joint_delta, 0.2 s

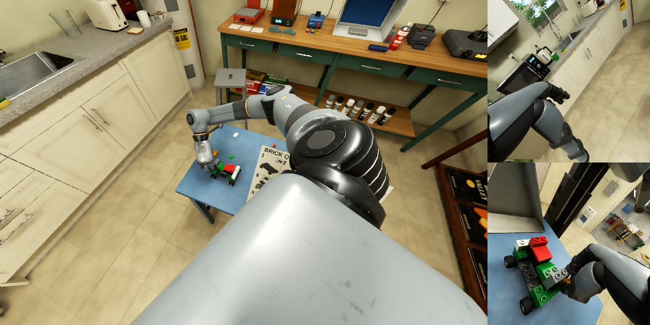R joints 50 51 -76 59 -65 85 47, 470 -225 79, -5 2 -100, -78 63 5, 6, tips 17 35 123, 25 58 124, 6 55 124, -14 43 56. L joints -6 54 39 128 65 -98 11, 434 471 413, 1 0 -100, -100 0 -1, 96, tips 17 13 122, 29 -106 123, 6 -107 125, -18 -107 121. Torso joints 739. Base. Head -46 58. Camera 98 -50 720, 37 -39 -85, -72 -69 0

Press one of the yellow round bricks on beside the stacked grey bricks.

R500496499495499499498494t503519494i499488495m500492496r500500500 L500500499499500500500500 B500500500
